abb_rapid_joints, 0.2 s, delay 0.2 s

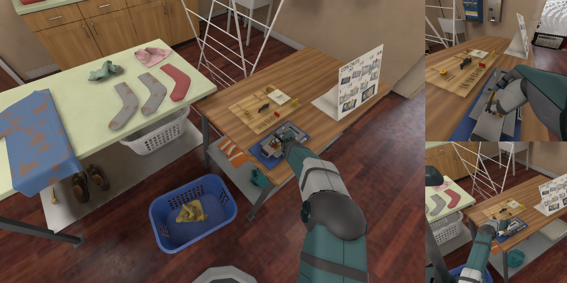R joints -70 68 64 -1 49, 297 751 89, -31 48 -82, 84 54 0, 18, tips 15 24 124, 15 69 125, 6 45 63. Torso joints 684. Base. Head 85 55. Camera -53 245 825, 5 57 -82, 100 -9 0
MoveAbsJ [-69.9,68.0,64.0,-1.0,49.1], vmax, fine, tool0;
g_MoveTo 17.9;
Set_thumb [15.0,23.9,124.5];
Set_index [15.2,68.8,125.4];
Set_middle [6.5,44.6,62.9];
Set_torso [684.4];
Set_base [0.0,0.0,0.0];
Set_head [84.9,54.9];

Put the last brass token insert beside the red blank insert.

MoveAbsJ [-69.8,70.2,62.8,-2.1,49.1], vmax, fine, tool0;
g_MoveTo 2.8;
Set_thumb [16.7,39.9,120.7];
Set_index [17.3,52.9,121.3];
Set_middle [6.5,44.6,62.8];
Set_head [84.8,54.9];
